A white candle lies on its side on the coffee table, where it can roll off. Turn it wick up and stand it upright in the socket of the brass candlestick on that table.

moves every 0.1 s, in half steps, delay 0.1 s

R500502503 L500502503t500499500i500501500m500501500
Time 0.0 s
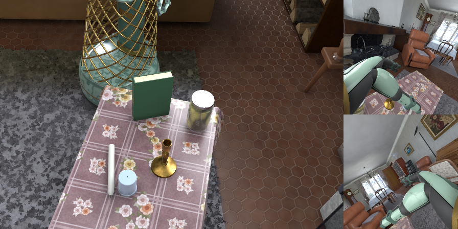C552 R425652485555502417419477446081t513490603i518589604m503590605e383634562 L493656463450548428417497555081t513510603i518411604m503411605e539669509

L497510497t500491501i500509501m500509500
L492524488501496499500t500489501i500513501m500512500
L486540477504494496500t500485501i500514501m500512500
L481552468506492494500t500489500i500510500m500512500
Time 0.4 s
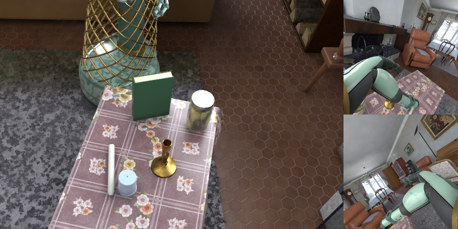C552 R425652485555502417419477446081t513490603i518589604m503590605e383634562 L491661460453550427415497553065t513500605i518423606m503421605e539669508

L477566458509490495500t500489500m500503500
L473576451510490493500t500498500i500502500m500503500e474478472
L470582448510488493500t500490500i500505500m500503500e464474465
L468586445511488495500t500501500i500501500m500503500
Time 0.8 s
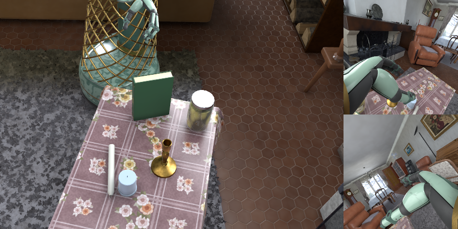C552 R425652485555502417419477446081t513490603i518589604m503590605e383634562 L486677449462557428411498546051t513491605i518429606m503427605e534665503

L469586444511486495500
L470586445512486492500i500498500
L470584445512486492500
L469584444514486492500
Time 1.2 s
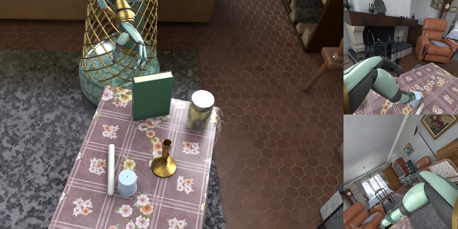C552 R425652485555502417419477446081t513490603i518589604m503590605e383634562 L480696437473565429407500536051t513492605i518429606m504429605e520661493

L468584445514484492500
L468580445516482491500
L472572450517480489500
L476562457517480489500
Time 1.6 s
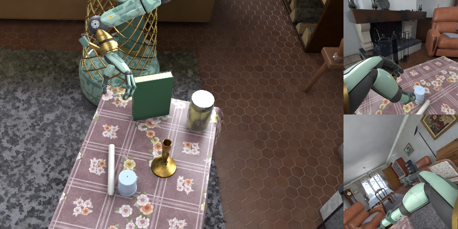C552 R425652485555502417419477446081t513490603i518589604m503590605e383634562 L474714425488575435403504523051t513492605i518429606m504429605e499665485

L480544470516480491500
L486526483516482491500
L492512494511488495500
L497504500504494499500
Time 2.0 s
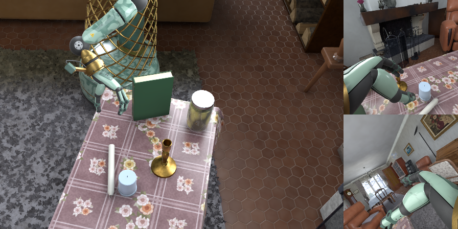C552 R425652485555502417419477446081t513490603i518589604m503590605e383634562 L471721420501583444401509511051t513492605i518429606m504429605e484671485

hold
hold
hold
hold
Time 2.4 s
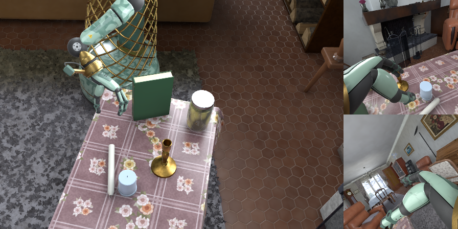C552 R425652485555502417419477446081t513490603i518589604m503590605e383634562 L471721420501583444401508510051t513492605i518429606m504429605e483672485

L498500504
L500500506
hold
hold
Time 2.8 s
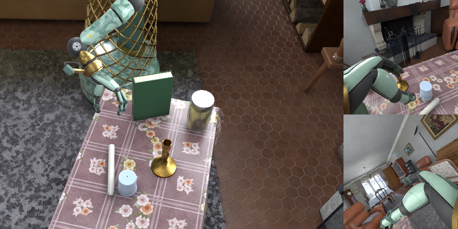C552 R425652485555502417419477446081t513490603i518589604m503590605e383634562 L471721420501583444401508510051t513492605i518429606m504429605e484672485

hold
R500506503 L500504503e500504500
R500514503e500508506 L500514503e500514500
R500526503e498522507 L500524503e497522500
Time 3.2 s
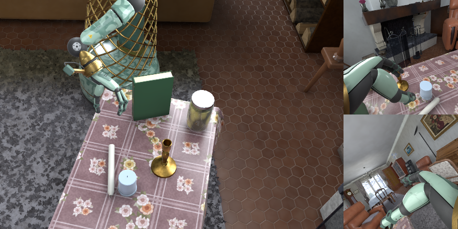C552 R425653485555502417419477446081t513490603i518589604m503590605e383635562 L471723420501583444401508510051t513492605i518429606m504429605e484673485

R499538501e498532507 L500534503e496530501
R499548501e498538504 L500544503e496538501
R500556503e500542500 L500554503e494544500
R500550503e500540503 L500550503e496542501
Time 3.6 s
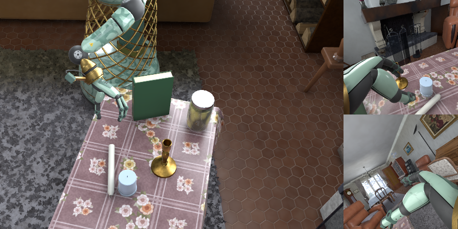C552 R425663485555502417419477446081t513490603i518589604m503590605e383644561 L471732420501583444401508510051t513492605i518429606m504429605e483683485

R500544503e498536507 L500542503e497536500
R498542504e498536507 L500538503e497536500
R498542504e500536506 L500540503e497536500
R500540503e500534506 L501540501e497534500
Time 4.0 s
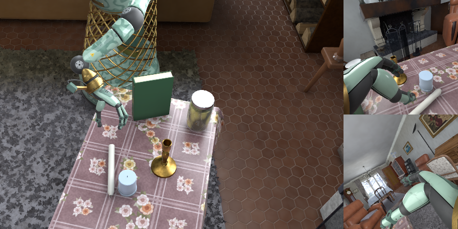C552 R425672485555502417419477446081t513490603i518589604m503590605e383653561 L471741420501583444401508510051t513492605i518429606m504429605e483692485

R501540501e501534507 L500536503e497532500
R499544501e500538506 L500540503e497536500
R499542501e498536507 L500540503e497536500
R500540503e500534508 L500540503e497534500
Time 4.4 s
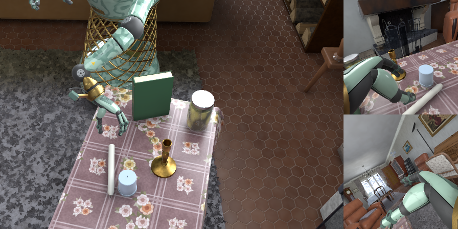C552 R425681485555502417419477446081t513490603i518589604m503590605e383662561 L471750420501583444401508510051t513492605i518429606m504429605e483700485

R500542503e501536507 L500542503e497536500
R500544503e500538506 L500542503e497538500
R500544503e500538506 L501542501e497536500
R500544503e498536507 L501540501e497536500
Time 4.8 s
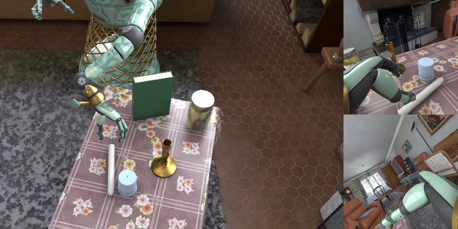C552 R425690485555502417419477446081t513490603i518589604m503590605e383671561 L471759420501583444401509510051t513492605i518429606m504429605e483709485

R499540501e500534508 L499538501e497536500
R499532501e500530511 L500530503e500530500
R500522503e500522514 L500520503e500520500
R500510503e500508511
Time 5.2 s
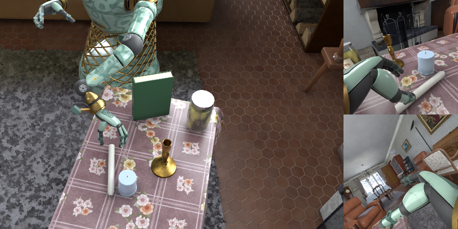C552 R425696485555502417419477446081t513490603i518589604m503590605e383679562 L471766420501583444401509510051t513492605i518429606m504429605e484717485

Re500498506
hold
hold
hold
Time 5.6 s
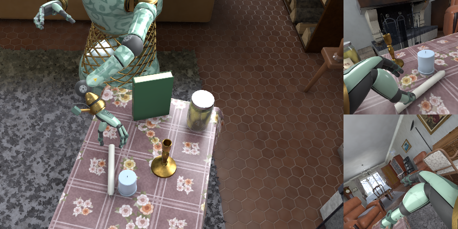C552 R425696485555502417419477446081t513490603i518589604m503590605e383679562 L471766420501583444401508510051t513492605i518429606m504429605e484717485

L500518500t500495500i500505500m500505500
L500534497
L499546499m500505500
L499552499t500496500i500505500m500505500
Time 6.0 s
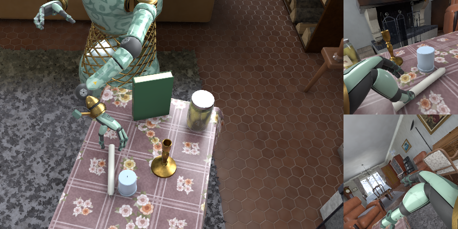C552 R425696485555502417419477446081t513490603i518589604m503590605e383679562 L471772420501583444401509510043t513488605i518434606m504433605e481721485

L500550500t500496500i500505500m500505500
L501544501t500496500i500506500m500505500
L500534503t500496500i500506500m500505500
L499522501t500496500i500506500m500505500
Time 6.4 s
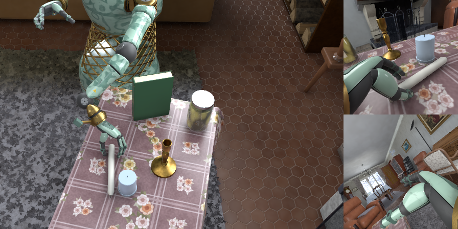C552 R425696485555502417419477446081t513490603i518589604m503590605e383679562 L471781420501583444401509510033t513484605i518440606m504439605e478728487

L499510501t500496500i500506500m500505500
Lt500495500i500506500m500505500
L500508500500500500500t500495500i500506500m500506500
Lt500495500i500506500
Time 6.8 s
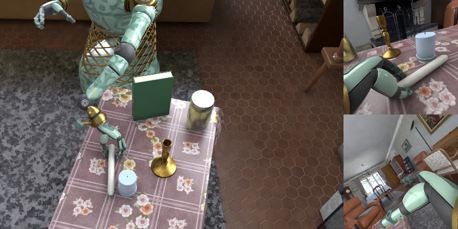C552 R425696485555502417419477446081t513490603i518589604m503590605e383679562 L471782420502582443401509510023t513480605i518447606m504442605e477729487

Lt499500500m499506500
Li500501499
Lm499506499
Lm500507499
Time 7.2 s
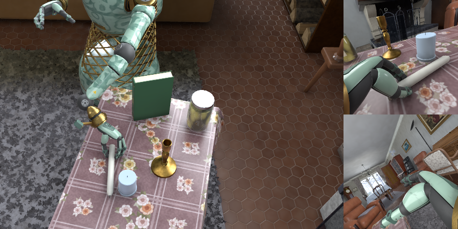C552 R425696485555502417419477446081t513490603i518589604m503590605e383679561 L471782420502582443401510510023t512480605i518448606m504443606e477729487

L496508501
hold
Lm499506500
hold
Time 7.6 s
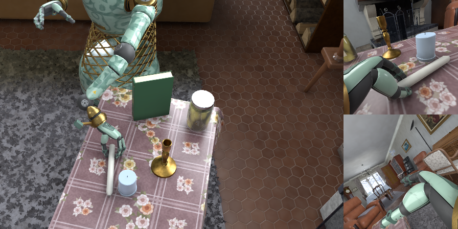C552 R425696485555502417419477446081t513490603i518589604m503590605e383679562 L471782420502582443401510510021t512480605i518447605m504446606e477729487

Lm499506500
L497504500t501499500m499507499
L497502500m500507499
Lm500507499
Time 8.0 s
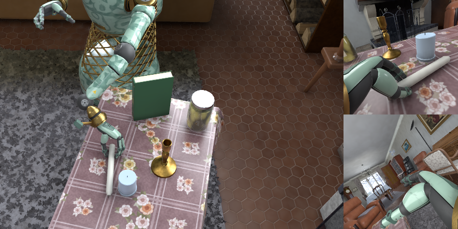C552 R425696485555502417419477446081t513490603i518589604m503590605e383679562 L471781420502582443401509510019t512480605i518448605m503450606e477728487

L499502501t500496499m500501499
Lt500490498i500504499m500502499
Lt501484496i500508498m500504498
L497502503t501481495i499510497m500506497
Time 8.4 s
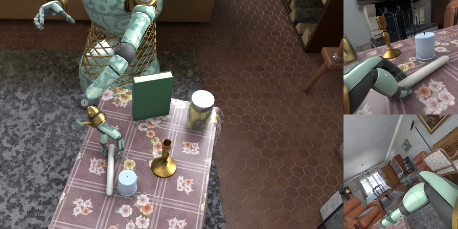C552 R425696485555502417419477446081t513490603i518589604m503590605e383679562 L471781420502582443401509510016t513478605i518448605m504450606e477728487

L490500510t501483495m500507497
L478498518t501483495i499510496
L467498532500502500500t501486496i500509497
L462498544500504500500t501489497i500507497m501506497
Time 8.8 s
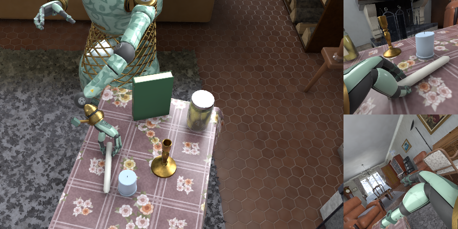C552 R425696485555502417419477446081t513490603i518589604m503590605e383679562 L466781423501583444401509511015t513477604i517449605m503451606e476726487

L467500553500516500500t501487497i500508498e529476489
L477502557501530499500t501485496i499508497m501507497e558488486
L486502560500538500500t501483495i499509497e578504489
L494500561500538500500i499510497m500507497e578506495
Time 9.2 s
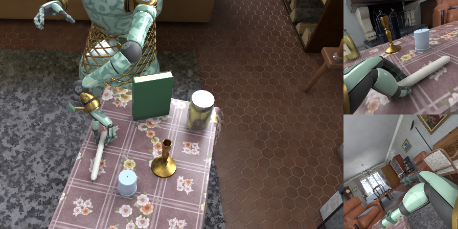C552 R425696485555502417419477446081t513490603i518589604m503590605e383679562 L461781436491583444405509530016t513478605i517449605m504451605e487725485

L501500562500538500500e572508501
L507500565500538500500e568504505
L511502567500538500500
L514502567500536500500
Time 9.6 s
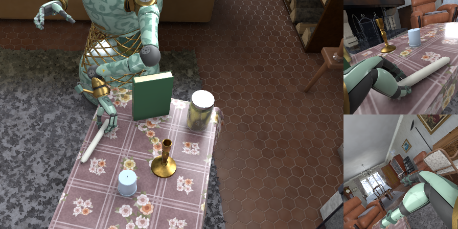C552 R425696485555502417419477446081t513490603i518589604m503590605e383679562 L461781450475582449417509555015t513478605i517449605m504451606e502727486

L515502563501534499500
L515504557501532499500
L512506544500520500500
L508506531500508500500
